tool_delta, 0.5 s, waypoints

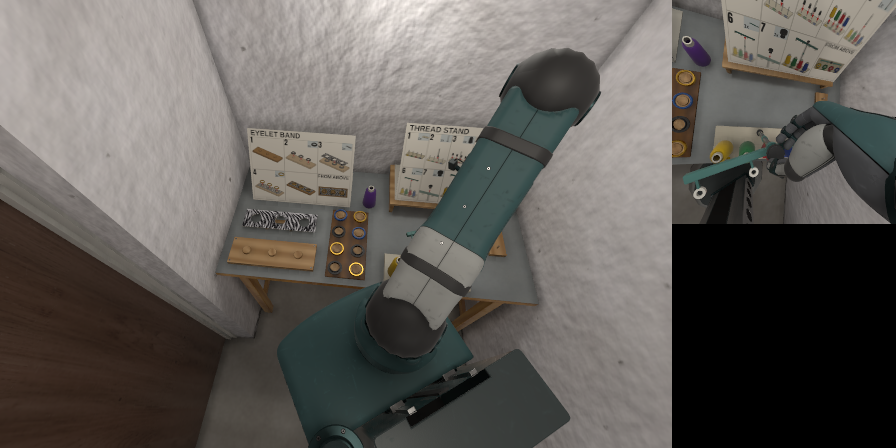R 344 759 478, -41 80 -44, 55 60 58, 27, tips 15 26 124, 21 68 125, 4 68 125. Base. Camera 1073, 0 86 52, 100 0 0

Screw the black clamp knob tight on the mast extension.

R506495504500418392501t500500500i500501500m500500500 B500500500
